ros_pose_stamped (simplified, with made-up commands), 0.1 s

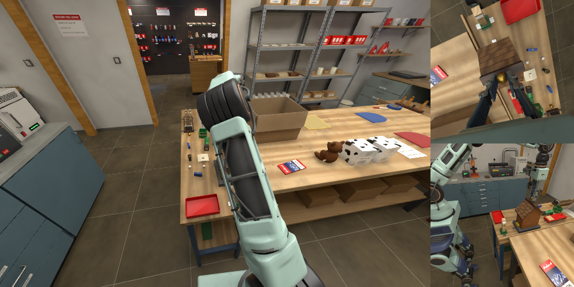R 626 -5 281, 0 1 -100, 4 100 1, 27. Base. Camera 6 127 739, 78 -8 -62, -10 -100 0
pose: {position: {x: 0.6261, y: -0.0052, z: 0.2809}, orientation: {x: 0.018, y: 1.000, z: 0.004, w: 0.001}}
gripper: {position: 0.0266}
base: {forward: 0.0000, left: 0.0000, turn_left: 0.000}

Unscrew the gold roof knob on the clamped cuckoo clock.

pose: {position: {x: 0.6260, y: -0.0063, z: 0.2819}, orientation: {x: -0.155, y: 0.988, z: 0.005, w: 0.000}}
gripper: {position: 0.0003}
base: {forward: -0.0002, left: 0.0000, turn_left: 0.000}
